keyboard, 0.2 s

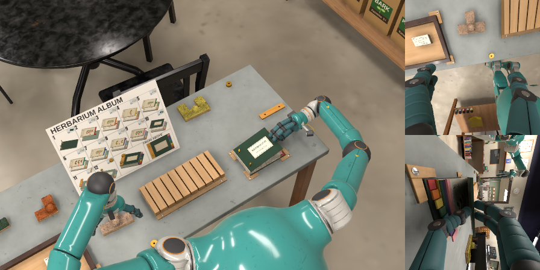R 225 1556 1020, -82 14 -55, -11 -99 -8, 3, tips 0 -10 145, 12 10 147, -12 10 147. L -305 1377 607, -1 100 -1, 95 1 32, 126, tips 0 75 145, 12 -74 147, -12 -74 147. Base. Camera 1620, -2 83 56, 100 3 0

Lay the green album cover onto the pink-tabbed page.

R> a1 f1 s1 i2 l3 z6 thumb 0 -3 0 index 0 2 0 middle 0 2 0
